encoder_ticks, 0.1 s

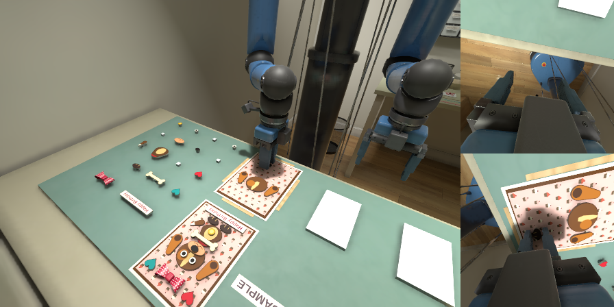R joints -29 -4 109 0 -105 -52, 368 -58 26, 0 0 -100, 99 -15 0, 23. L joints 0 -24 130 0 -106 -9, 283 216 54, 0 0 -100, -15 -99 0, 94. Torso joints 755. Base. Camera 866 81 423, -72 -37 -59, -47 89 1
1721,2003,3284,2046,857,1452,23,2051,1777,3531,2048,837,1946,94,755,0,0,2048

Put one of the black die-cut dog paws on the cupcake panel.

1721,2003,3284,2046,857,1450,30,2050,1777,3531,2048,837,1947,94,755,0,0,2048
